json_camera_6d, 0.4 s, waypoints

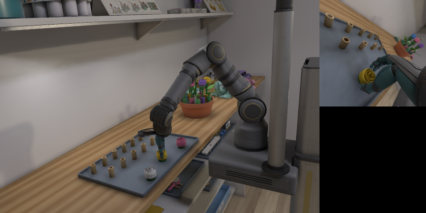R 8 179 1042, 8 95 30, -1 -30 95, 48, tips 13 9 105, 20 69 105, 6 70 105. Base. Camera 524, -8 -95 -30
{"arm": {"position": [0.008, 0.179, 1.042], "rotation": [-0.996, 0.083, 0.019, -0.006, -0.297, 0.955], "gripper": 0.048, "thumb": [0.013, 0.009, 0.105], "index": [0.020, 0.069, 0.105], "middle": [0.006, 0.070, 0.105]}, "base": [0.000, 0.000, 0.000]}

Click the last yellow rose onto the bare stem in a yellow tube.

{"arm": {"position": [0.008, 0.182, 1.043], "rotation": [-0.996, 0.082, 0.020, -0.006, -0.297, 0.955], "gripper": 0.025, "thumb": [0.013, 0.014, 0.105], "index": [0.020, 0.062, 0.105], "middle": [0.006, 0.063, 0.105]}, "base": [0.000, 0.000, 0.000]}
